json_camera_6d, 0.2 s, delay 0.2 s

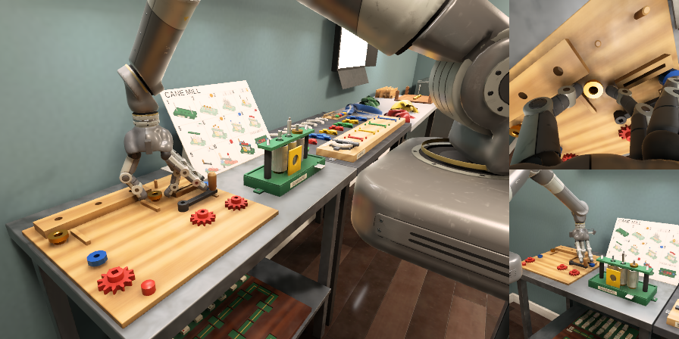R -260 55 790, -1 93 36, 95 -10 28, 41, tips 0 -33 176, 30 122 159, 0 31 178, -30 122 159. Base. Camera 384, 0 -93 -37
{"arm": {"position": [-0.260, 0.055, 0.790], "rotation": [-0.301, -0.350, 0.887, 0.954, -0.104, 0.282], "gripper": 0.041, "thumb": [0.000, -0.033, 0.176], "index": [0.030, 0.122, 0.159], "middle": [0.000, 0.031, 0.178], "ring": [-0.030, 0.122, 0.159]}, "base": [0.000, 0.000, 0.000]}

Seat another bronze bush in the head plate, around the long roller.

{"arm": {"position": [-0.260, 0.056, 0.790], "rotation": [-0.301, -0.350, 0.887, 0.954, -0.112, 0.279], "gripper": 0.017, "thumb": [0.000, -0.030, 0.177], "index": [0.030, 0.125, 0.157], "middle": [0.000, 0.022, 0.178], "ring": [-0.030, 0.125, 0.156]}, "base": [0.000, 0.000, 0.000]}
